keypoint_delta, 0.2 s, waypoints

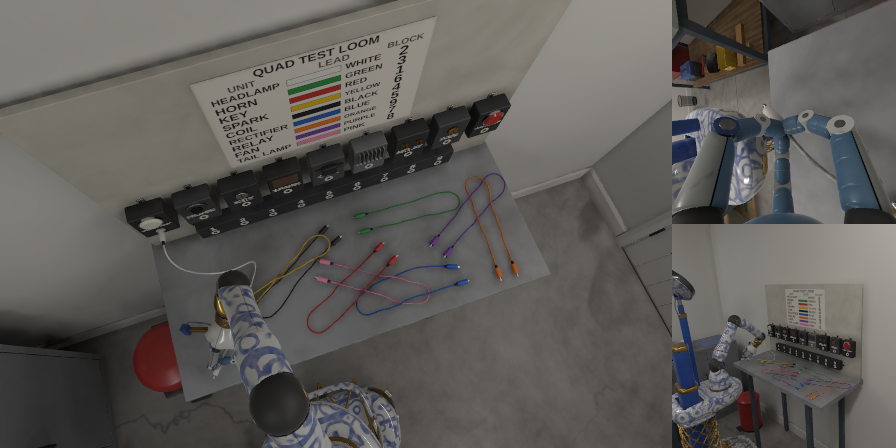R -287 1177 37, -25 76 -60, 29 65 70, 0, tips 0 -6 132, 8 1 133, -8 2 133. Base. Camera 1225, 0 95 32, 100 0 0

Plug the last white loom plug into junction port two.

R494487499509496488515516516t500515487i474489474m526489474 B500500500
